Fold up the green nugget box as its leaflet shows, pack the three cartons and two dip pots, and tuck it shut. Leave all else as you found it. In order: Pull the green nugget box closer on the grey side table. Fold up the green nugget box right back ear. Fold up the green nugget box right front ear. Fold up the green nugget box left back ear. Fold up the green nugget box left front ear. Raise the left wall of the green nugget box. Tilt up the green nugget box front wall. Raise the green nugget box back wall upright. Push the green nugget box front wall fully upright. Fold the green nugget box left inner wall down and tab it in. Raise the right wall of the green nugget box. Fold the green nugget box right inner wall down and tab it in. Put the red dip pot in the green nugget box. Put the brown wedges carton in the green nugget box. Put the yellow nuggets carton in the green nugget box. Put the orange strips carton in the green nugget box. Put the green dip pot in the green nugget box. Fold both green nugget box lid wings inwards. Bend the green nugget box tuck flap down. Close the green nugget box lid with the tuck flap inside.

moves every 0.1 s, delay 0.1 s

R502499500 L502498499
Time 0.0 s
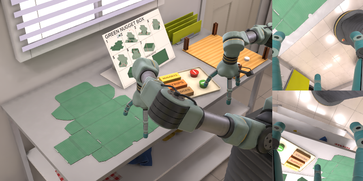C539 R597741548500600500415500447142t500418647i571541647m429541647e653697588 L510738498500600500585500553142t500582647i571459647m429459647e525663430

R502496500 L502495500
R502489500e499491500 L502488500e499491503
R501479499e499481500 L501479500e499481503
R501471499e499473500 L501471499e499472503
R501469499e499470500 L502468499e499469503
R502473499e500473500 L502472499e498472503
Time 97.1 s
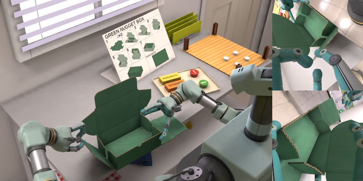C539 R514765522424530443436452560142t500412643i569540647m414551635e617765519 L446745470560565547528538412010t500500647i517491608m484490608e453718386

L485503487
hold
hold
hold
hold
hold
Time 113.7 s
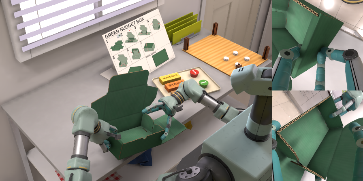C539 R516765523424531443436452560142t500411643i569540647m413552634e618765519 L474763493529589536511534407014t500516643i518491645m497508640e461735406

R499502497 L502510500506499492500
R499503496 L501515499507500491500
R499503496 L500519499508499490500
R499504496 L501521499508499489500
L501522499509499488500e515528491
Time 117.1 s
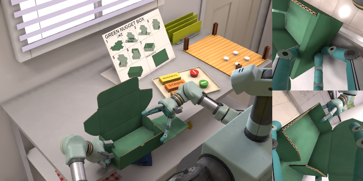C539 R516767522424531443436452560142t500412643i569540647m414553634e618766518 L473780492546574549519545413016t500519643i518488644m494500637e469752398

L502496500t500497499i490507494m500496501
L502496499t500486493i476514484m517506489
Lt500485492i476514485m520508488
L502496499t500489496i482511490m514504494
Lt500497501i489507496m498495505
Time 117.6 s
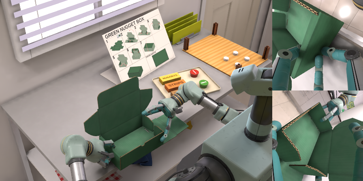C539 R516767522424530443436452560142t500412643i569540647m414553634e618766518 L473780491546574549519545413011t500516641i517489644m497502634e469752398

Lt500501503i494505498m491491509
Lt500504502i496503498m489490509
Lt500505502i498502499m489490508
Lt500506502i499501499m491491506
Lt500506503i500500499m493492505
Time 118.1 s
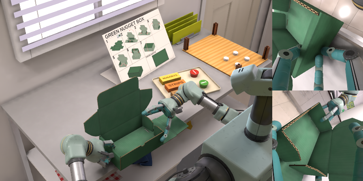C539 R516767522424530443436452560142t500412643i569540647m414553634e618766518 L473779491546574549520545413019t500518643i519489646m488497641e469751398

Lt500505502i501500500m494492504
hold
Li500501500m497494502
Lt500502501m498494502
hold
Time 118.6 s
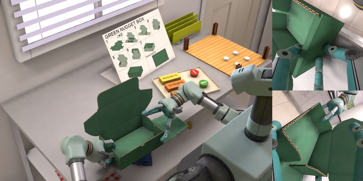C539 R516767522424530443436452560142t500412643i569540647m414553634e618766518 L473779491547573550520546413031t500524646i522487647m481493645e469752397

Li499501499m499495501
Lm499495501
Lt500497499i495504498m503498500
Lt500492497i487508494m511502496
Lt500486494i480512490m518506492
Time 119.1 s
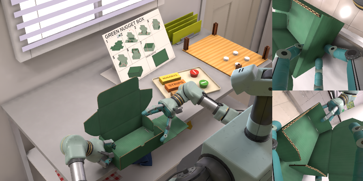C539 R516767522424530443436452560142t500412643i569540647m414553634e618766518 L473779491547573550520546413032t500524646i522486647m480492645e469752397

Lt500486494i481511490m518507491
Lt500488495i483510491m516505493
hold
Li483511491m508500498
hold
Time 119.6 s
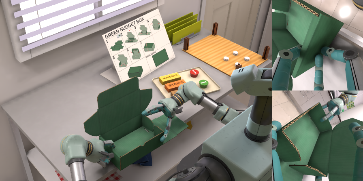C539 R516767522424530443436452560142t500412643i569540647m414553634e618766518 L473779491546574549520545413014t500517643i518489645m492500639e469751397

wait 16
L503499501499499501500
L503499501497498504500
L504498501493498509500
L505499502489497513500
L506499502486497516500t500491497i482511490m508500497
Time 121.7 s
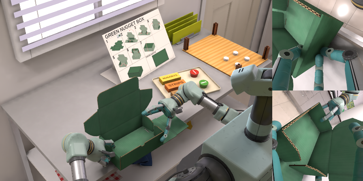C539 R516767522424530443436452560142t500412643i569540647m414553634e618766518 L473779491539580545518541411012t500514642i516490645m492500640e468749399

L507499502485496518500
L507500502485496519500
L507501502485496519500t500492497i483511491m509501496
L507502502485496519500
L507502502485496519500e500485532
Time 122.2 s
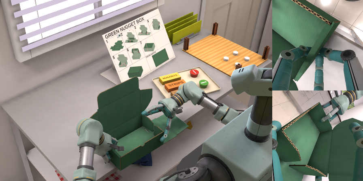C539 R516767522424530443436452560142t500412643i569540647m414553634e618766518 L474779491518594531514528405008t500513643i513491643m492501640e464741407

L506503502485497518500
L506504502486497517500
L505506502489497513500
L504508501492498509500
L504510500
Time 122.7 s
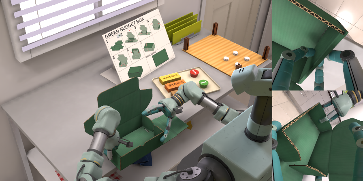C539 R516767522424530443436452560142t500412643i569540647m414553634e618766518 L474779492494599514513515402006t500512643i511493642m493501640e464736417

L503511500
L503512500
hold
L503512499
hold
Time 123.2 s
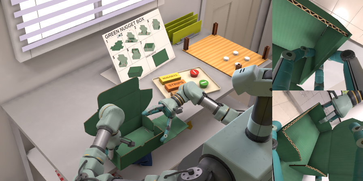C539 R516767522424530443436452560142t500412643i569540647m414553634e618766518 L474779492491599512513513402005t500512643i511493642m493502640e465735418

hold
L503511499
R500500498 L503510499
R501500497 L503508500
R501500496 L503506500499499500500
R502500496 L503505499
R502500496 L503504499
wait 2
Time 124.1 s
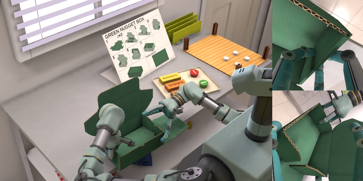C539 R516767522423530443436452560142t500413644i569540647m413553634e619766518 L474779492491599511513512402006t500512643i511493642m493502640e464735418

hold
Lt500495498i491506496m506498499
R500500497 Lt500497499i493505498m503496501
Lt500499500i495504499m501495502
Lt500500501i497503500m500495502
Lt500501501i497502500m499494502
L503505500i498502500
L503505500t500502501m499495502
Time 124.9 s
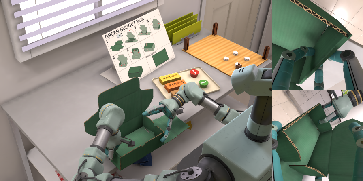C539 R516767522423530443436452560142t500413644i569540647m413553634e619766517 L474779492491599511513512402008t500513644i512492644m491499642e464735418

L503505500i498502499
L503505500t500502501m499496502
L503505499i499501499
L503505499
Li499501500
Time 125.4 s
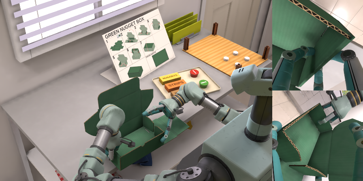C539 R516767522423530443436452560142t500413644i569540647m413553634e619766517 L474780492491599511513512402011t500514644i512492644m489497644e465735418

L503504499
hold
hold
hold
L502502500
hold
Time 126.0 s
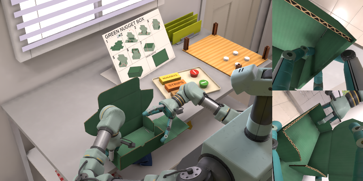C539 R516767522423530443436452560142t500413644i569540647m413553634e619766517 L475781492491599511513512402012t500515644i513493645m489496644e465736418

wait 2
L502501499500500499500
L502501499500500498500
L502500499500500497500
L503499499499501496500
L503499499499501495500
L502498500499501494500
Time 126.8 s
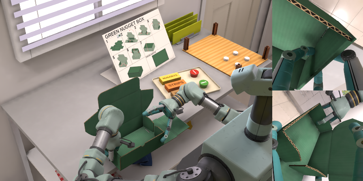C539 R516767522423530443436452560142t500413644i569540647m413553634e619766517 L475781492494599510513511401012t500515645i513492645m488496644e465736418

L502498500499500494500
L502498500499500494500
L502497500499501495500i499500500m501499500
L502497500499501494500t500501500i500499500m499499500
L502496500499501494500t500502500i502499500m498498500
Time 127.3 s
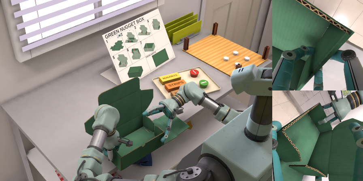C539 R516767522424530443436452560142t500412643i569540647m414553634e619766518 L475781492501600509513508401013t500516645i513492645m488497644e465735418

L502496500500500494500t500500499i500500499m500499500
L502496499500500495500t500500499i500500499m499498500
L502496499500500495500t500503500i502498500m497496501
L502497499500501495500t500511501i508494500m488490502
L502496500501500496500t500509501i506495500m490489502
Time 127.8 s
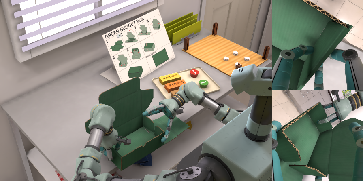C539 R517767521424530443436452560142t500412643i569540647m414553635e619766518 L476780491509599508513507401021t500520645i518490646m485496644e464735418

L501497500502500497500t500514501i511493500m485486502
L501497500502500497500t500510500m489488501
L501497500502500497500t500513500i510494500m488488500
L501497499502500497500t500505500i510494500m489491499
L501497499502500497500t500501500i508495500
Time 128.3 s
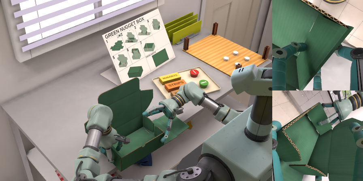C539 R516767521424530443436452560142t500412643i569540647m414553635e619766517 L476779492513599510513508401061t500539646i532481646m466478646e464735417

R500500499499500500500 L501497499503500497500t500500501i508496500m498500500
L501497499503500497500m503504501e503506498
L501496499503500496500t500504500m502503501
L501496500503500496500t500504500i498501501m501502501
L501496500503500496500t500506499i499501500m498499500
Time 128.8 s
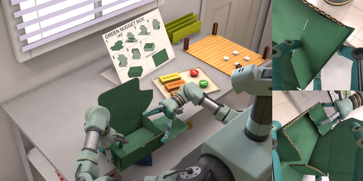C539 R516767521423530443436452560142t500412643i569540647m415553635e619766517 L476778492518597513513511402072t500541647i541476646m462478647e464736415

L501495500504500495500t500504500i498501500
L501494499504500495500t500505500i501499500m496497500
R501500498 L501494499504500495500t500503500
L500494499504500495500
Lm499498500
